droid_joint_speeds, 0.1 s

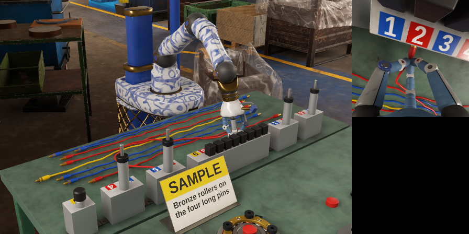R joints 5 48 -15 70 23 56 78, 669 -116 57, 19 8 -98, -24 -96 -12, 0, tips 0 -9 145, 4 3 147, -5 3 144. Torso joints 505. Base. Camera 1658 -1144 764, -73 55 -40, 61 80 -1

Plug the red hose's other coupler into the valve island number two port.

[0.00, 0.00, 0.00, 0.00, 0.00, 0.00, 0.00, 0.72, 0.000, -0.063, 0.051, 0.066, 0.041, 0.101, -0.070, 0.034, 0.090, 0.000, -0.004, 0.000, 0.00]
